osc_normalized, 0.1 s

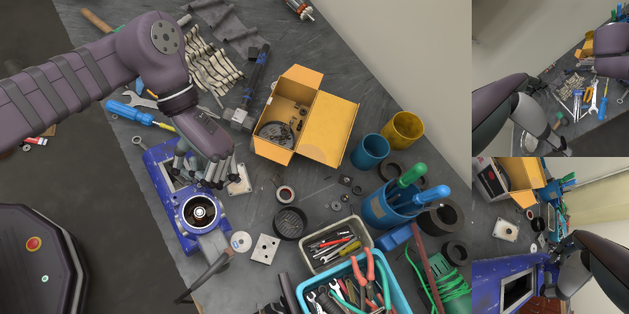R 697 -201 120, -43 -39 -82, 68 -73 0, 7, tips 16 25 122, 16 59 123, 6 35 80, -9 32 70, -22 32 63. L 611 175 333, 0 0 -100, -100 0 0, 114, tips 15 24 137, 21 -109 141, 4 -109 140, -13 -110 136, -28 -111 118. Camera 622 -392 690, 26 33 -91, 87 -49 7

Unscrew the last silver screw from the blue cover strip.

[0.000, 0.000, 0.000, 0.000, 0.000, 0.000, 0.88, 0.000, 0.000, 0.000, 0.000, 0.000, 0.000, 0.000, 0.000, 0.000, 0.000, 0.000, 0.000, 0.000, 0.000, 0.000, 0.000, 0.000, 0.000, 0.000, 0.000, 0.000, -1.00, 0.000, 0.000, 0.000, 0.000, 0.000, 0.000, 0.000, 0.000, 0.000, 0.000, 0.000, 0.000, 0.000, 0.000, 0.000]
